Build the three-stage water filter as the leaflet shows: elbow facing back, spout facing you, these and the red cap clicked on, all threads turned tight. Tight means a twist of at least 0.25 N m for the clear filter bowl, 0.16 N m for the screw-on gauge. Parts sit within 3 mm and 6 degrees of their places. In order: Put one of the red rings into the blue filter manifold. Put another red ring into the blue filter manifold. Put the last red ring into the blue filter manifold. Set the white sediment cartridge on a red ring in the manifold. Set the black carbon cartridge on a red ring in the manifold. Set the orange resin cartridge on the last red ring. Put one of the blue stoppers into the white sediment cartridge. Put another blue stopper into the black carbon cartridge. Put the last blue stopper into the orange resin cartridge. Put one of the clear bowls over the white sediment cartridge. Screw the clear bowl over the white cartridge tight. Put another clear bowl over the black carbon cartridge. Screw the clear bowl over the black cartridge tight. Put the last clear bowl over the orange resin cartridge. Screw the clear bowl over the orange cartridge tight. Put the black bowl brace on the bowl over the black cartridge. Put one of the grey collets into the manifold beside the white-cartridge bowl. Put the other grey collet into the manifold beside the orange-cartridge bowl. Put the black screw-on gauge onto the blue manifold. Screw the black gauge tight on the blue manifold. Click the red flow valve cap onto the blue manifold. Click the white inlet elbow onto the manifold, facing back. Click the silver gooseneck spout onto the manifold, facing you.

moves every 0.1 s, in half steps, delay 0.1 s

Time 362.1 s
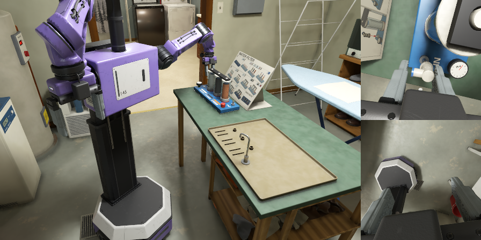C530 R437582378500600500436500423094e414519455 L551655668507598483408500461040e524566599

hold
hold
hold
hold
L498514509498500500500
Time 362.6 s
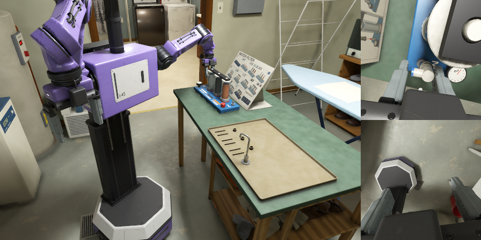C530 R437582377500600500436500423094e414518457 L551656667508598484408501461040e523568600

L499518513496502499500
L498520511
L497516505
L497506496
L496498491500500500500
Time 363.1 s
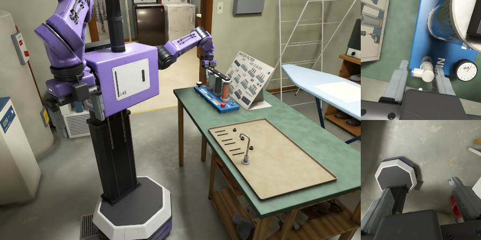C530 R438581380500600499436500423094e414519455 L551661671508598481408500462040e522571603

L494498491
hold
hold
hold
L495486497
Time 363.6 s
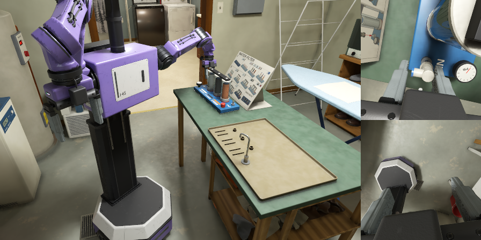C530 R437582378500600500436500423094e414519455 L551661670507598481408500462040e522572604

L494470493
L494458491
L494462489
L494476493
L495490495
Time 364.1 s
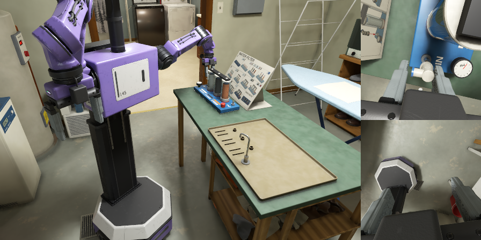C530 R437582378500600500436500423094e414519455 L551655670508598481408500462040e522569602

hold
hold
hold
hold
L496498489 B501500501
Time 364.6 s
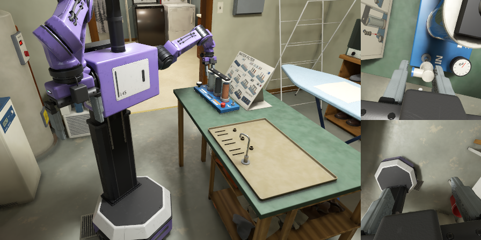C530 R437581378500600500436500423094e414519455 L551655671507598481407500462040e522569602

R502502498 B502500503
R506502499500498500500 L494500493500502500500 B504500506
R512502499 B507500510
R516502501500496500500 L494500493500504500500 B510500514
R518502500 B512500516
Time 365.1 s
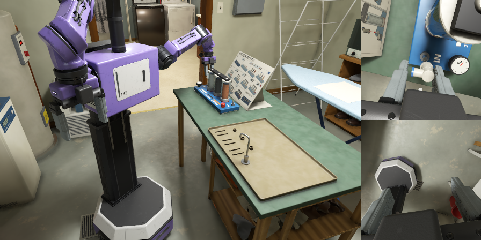C530 R443581377500600500438500421094e419519453 L549654672508598481408500461040e522568603

R518504498500496500500 L501498485500506500500 B513500518
R514504499 L507498482500506500500 B514500519
R510502500500496500500 L510498480500508498500 B515500521
R508502500 L514500477500510498500 B515500522
L517500474500510500500 B515500522
